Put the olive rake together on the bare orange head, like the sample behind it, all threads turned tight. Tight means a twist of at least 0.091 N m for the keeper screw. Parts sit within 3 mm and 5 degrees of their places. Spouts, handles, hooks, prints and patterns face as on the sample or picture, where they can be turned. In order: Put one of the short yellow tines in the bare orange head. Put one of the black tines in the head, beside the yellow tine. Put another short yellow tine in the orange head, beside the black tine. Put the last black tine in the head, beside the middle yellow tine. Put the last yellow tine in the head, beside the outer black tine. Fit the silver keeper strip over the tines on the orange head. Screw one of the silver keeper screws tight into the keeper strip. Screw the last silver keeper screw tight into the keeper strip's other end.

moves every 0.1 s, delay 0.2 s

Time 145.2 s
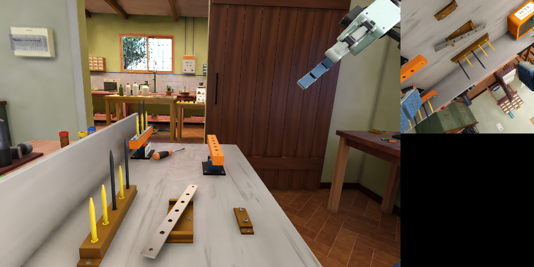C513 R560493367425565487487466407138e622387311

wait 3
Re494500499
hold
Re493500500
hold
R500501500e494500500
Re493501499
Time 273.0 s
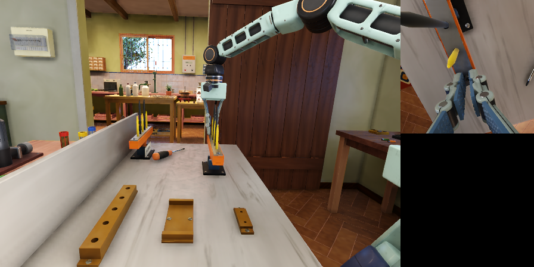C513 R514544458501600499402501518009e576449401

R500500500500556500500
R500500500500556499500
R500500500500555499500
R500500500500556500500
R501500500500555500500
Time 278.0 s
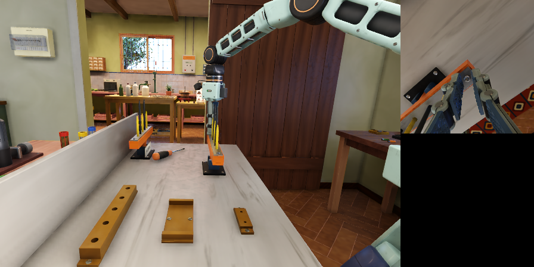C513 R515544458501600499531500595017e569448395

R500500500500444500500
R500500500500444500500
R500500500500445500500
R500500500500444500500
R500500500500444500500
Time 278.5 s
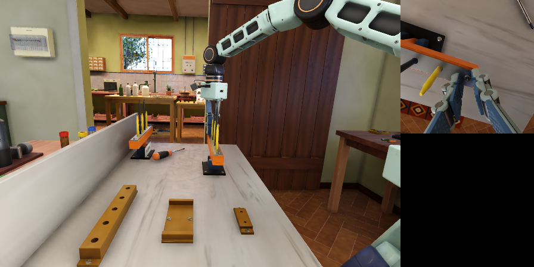C513 R515544458502600499434502575017e573448399

R500500500500444500500
R500500500500444501500
R500501500500445501500
R500501500500449500483
R500501500500469500500
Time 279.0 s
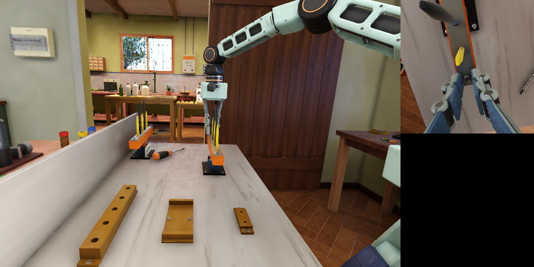C513 R515544458501600499402501480017e577449402

R500500500500494500500
R500500500500523500500
R500500500500545500500
R500500500500554500500
R500500500500555500500
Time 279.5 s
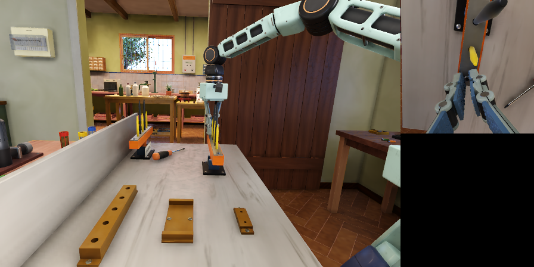C513 R514545458501600499406501467009e579450404

R500500500500555500500
R500500500500556499500
R500500500500556499500
R500500500500555500500
R500500500500555500500
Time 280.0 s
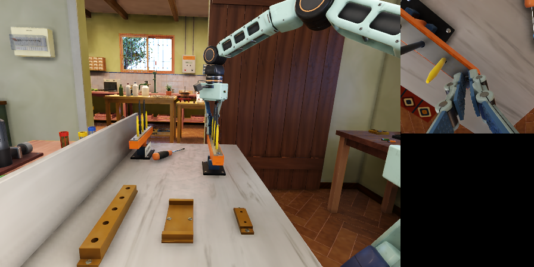C513 R515545458501600499424501564009e574448400

R500500500500556500500
R500500500500556500500
R500500500499556500500
R500500500499555500500
R500500500500555500500
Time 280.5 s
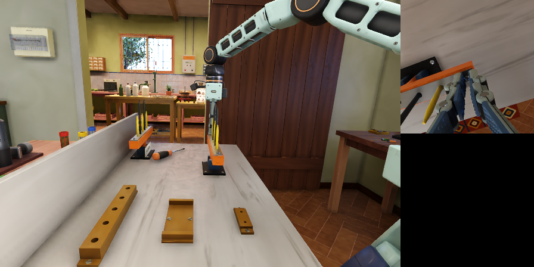C513 R515545458501600500518500598009e570448396

R500500500500556499500
R500500500500555499500
R500500500500555500500
R500500500500556500500
R500500500500556500500
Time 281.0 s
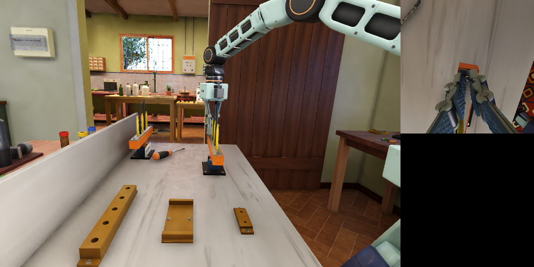C513 R515544458501600499594499535009e565448392

R500500500500556500500
R500500500500556500500
R500500500500555500500
R500500500500556500500
R500500500500557500500
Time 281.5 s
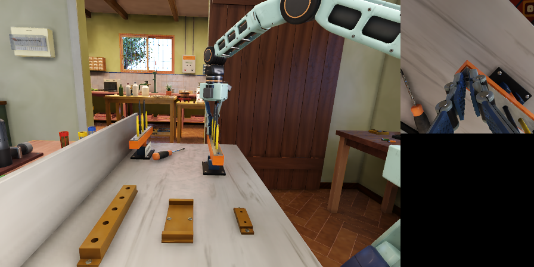C513 R515544458501600500578499437009e561449388

R500500500500557500500
R501500500500556500500
R501500500500555500500
R501500500500555500500
R501500500500556500500
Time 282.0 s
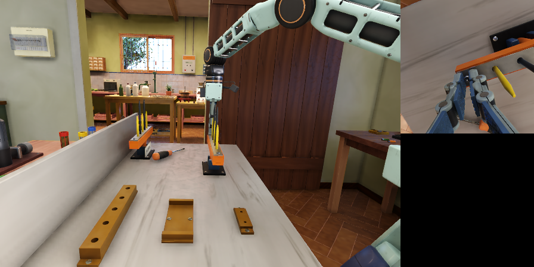C513 R515544458501600500484500401009e557452385

R500500500500553500500
R500500500500533500500
R500500500500512500500
hold
hold
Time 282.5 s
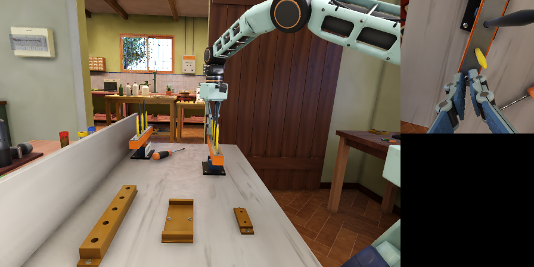C513 R515544458501600500418501443009e553454382

R501500500500499500510
R501499500500494500507
R501499500500476500500
R500500500500457500500
R499500500500447500500
R499500500500445500500
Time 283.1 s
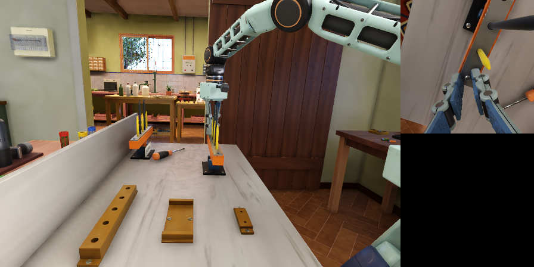C513 R515544458501600500427501432016e554453383

R500500500500446500500
R500499500500446500500
R500499500500446500500
R499500500500446500500
R500500500500446500500
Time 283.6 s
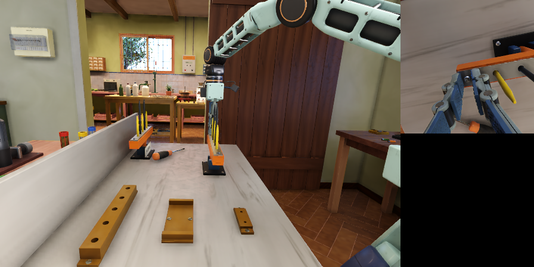C513 R515544458502600500519500402016e558451386

R500500500500445500500
R501500500500446500500
R500500500499446500500
R500500500499445500500
R500500500500445501500
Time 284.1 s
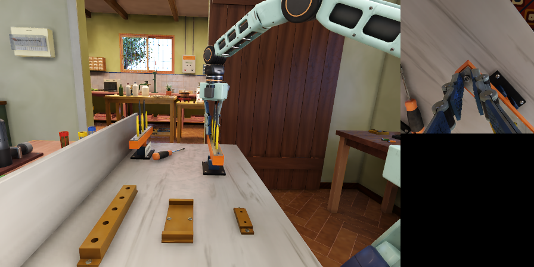C513 R515544458502600500593499464016e562449389

R500499500500446501500
R500500500500446500500
R500501500500446500500
R500501500500446500500
R500500500500446500500
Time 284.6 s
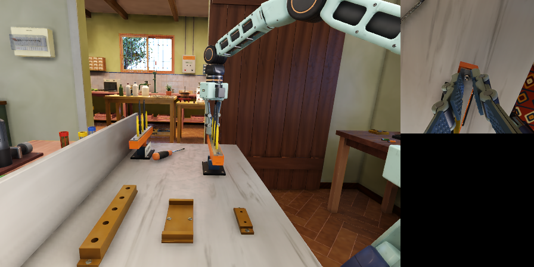C513 R515544458501600499579499561016e567448393

R500500499500446500500
R500500500500446500500
R500500500500446500500
R500500500500446500500
R500500500500445500500
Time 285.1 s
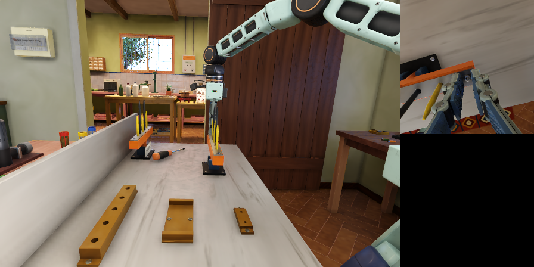C513 R515544458501600499490501599016e571448397

R500500500500446500500
R500500500500446500500
R500500500500445500500
R500500500500446500500
R500500500500446500500
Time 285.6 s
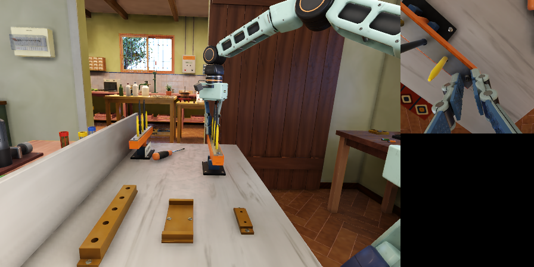C513 R515544458502600499410502544016e575449400

R500500500500449500500
R500504500500466500500
R500508500500485500500
hold
R501508500499499500492
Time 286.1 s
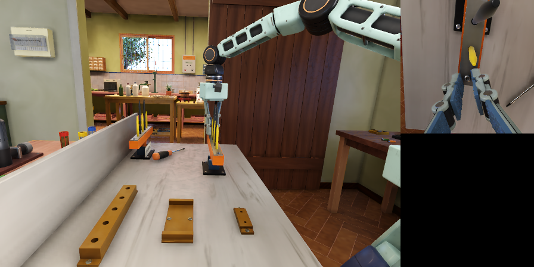C513 R514545458502600500410502457016e578450403

hold
hold
R500507499500501500497
hold
R500507499499501499497
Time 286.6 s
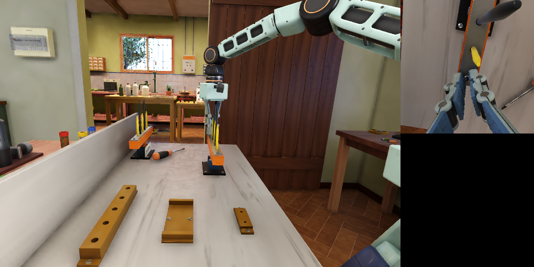C513 R514545458501600500412501453009e579450404

R501507500499505499500
R501507500500524500500
R501507499500544500500
R500508499499554500500
R500508499499557499504
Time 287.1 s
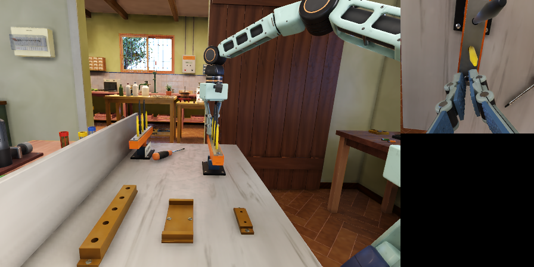C513 R514545458501600500406501465009e578450403

R500508499499557499500
R500508498499556500500
R500508498499557500500
R499509498499557500500
R498509498499557499500
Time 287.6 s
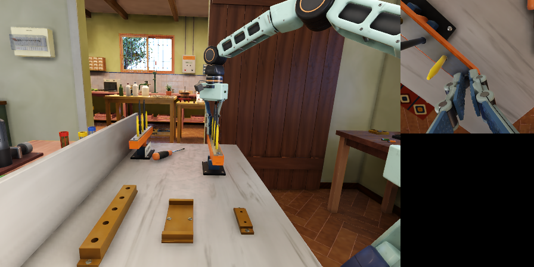C513 R515545458501600500420501560009e574449400

R498509498499558500500
R498509499500557500500
R499509500499556500500
R499510500499556500500
R499510500499557499500
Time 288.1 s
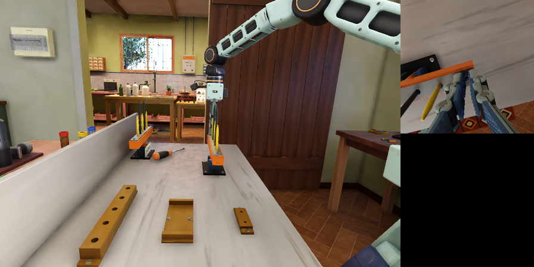C513 R515545458501600500512500599009e570448395

R500510500499558499500
R501510499499557500500
R501510499499557500500
R501510498499557499500
R501511498499558499500
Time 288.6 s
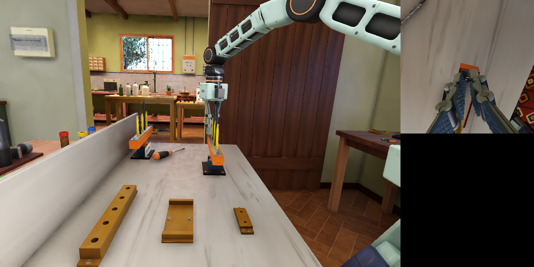C513 R514544459501600500591499542009e565448392

R500511497499558500500
R500511497499556500500
R499511498499556499500
R499511497499557500500
R498512497499557500500
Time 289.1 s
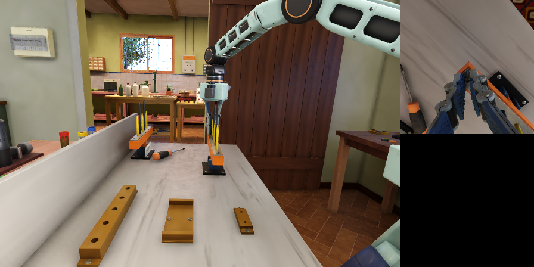C513 R515544459501600500583500444009e561450388

R498512498499557500500
R497512499499557500500
R497512499500557499500
R498512500499558499500
R499512500499557500500
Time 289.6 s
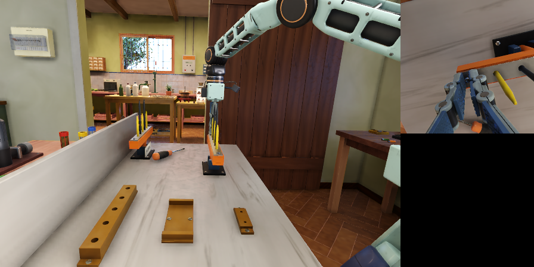C513 R515544458501600500495500400009e557452385

R500513500500553500500
R500512500500534499500
hold
R501512500499504500500
hold
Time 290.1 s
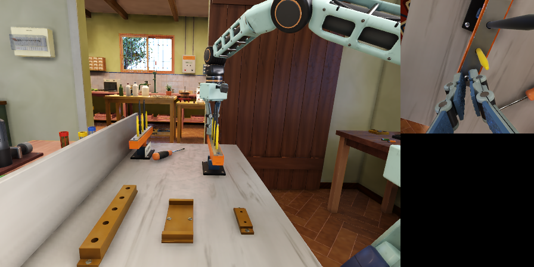C513 R515544458501600501419501441009e553455382

hold
R499502501500500500500
hold
hold
hold
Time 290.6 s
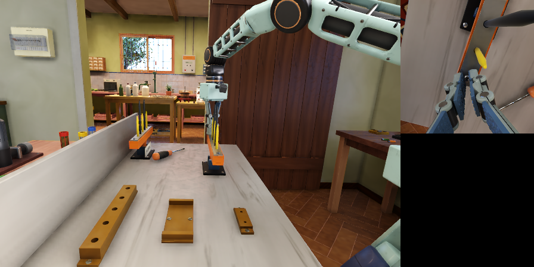C513 R515544458501600500418501442009e553454382

R500500500500500500500
hold
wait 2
R500501500500500500510
R500501500500500500508
hold
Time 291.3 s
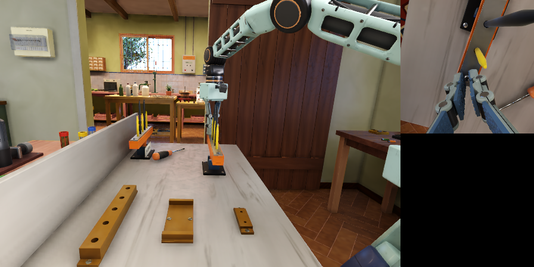C513 R515544458501600500418501442009e553454382

hold
hold
R500501500500502500500
R500500500
R503490501499501500500
R508476503499501500540
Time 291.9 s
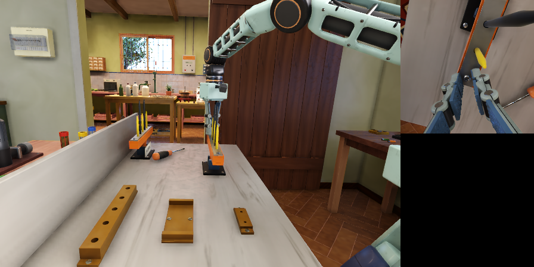C513 R515544458501600500418501443017e553454382

R518467509500501500540
R529468515500500500540
R535473518500500500540
R534476517500500500540
R526480513500500499530
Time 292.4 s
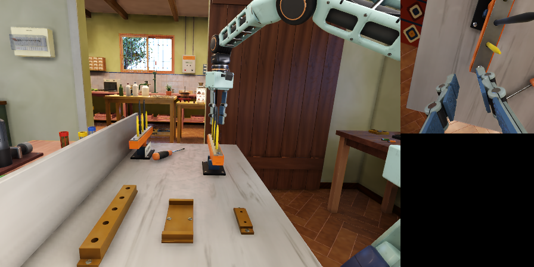C513 R522532462501600500417501444037e558449383

R518487508
R510493505
hold
hold
hold
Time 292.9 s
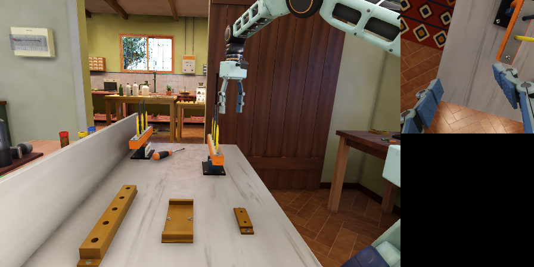C513 R534523468502600499417501444081e564444387

hold
hold
hold
hold
hold
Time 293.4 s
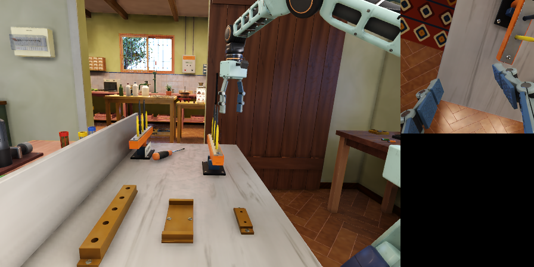C513 R534523468502600499417501444081e564444387

hold
hold
hold
hold
hold
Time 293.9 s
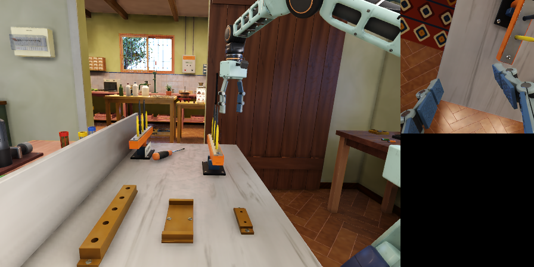C513 R534523468502600499417501444081e564444387

done
